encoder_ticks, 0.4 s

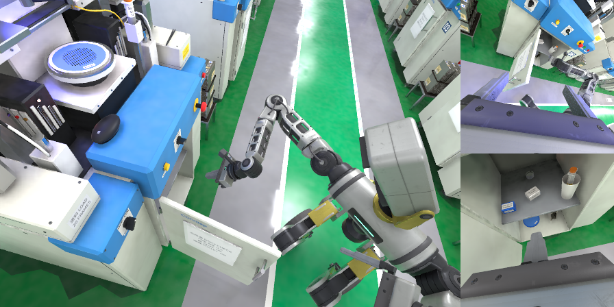R joints 39 94 -48 134 -141 83 95, 383 -460 593, 48 -54 -69, -74 -68 2, 0. L joints 98 33 -40 102 -70 89 39, 377 43 920, 19 -76 -62, -72 -54 43, 110. Torso joints 18. Camera 655 -34 1436, -39 -46 -80, -85 52 11
2486,3120,1497,3571,441,2994,3132,0,3162,2426,1598,3205,1246,3065,2488,110,18

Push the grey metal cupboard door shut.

2584,3001,1608,3603,550,3088,2928,1,3161,2426,1598,3205,1246,3065,2488,110,18
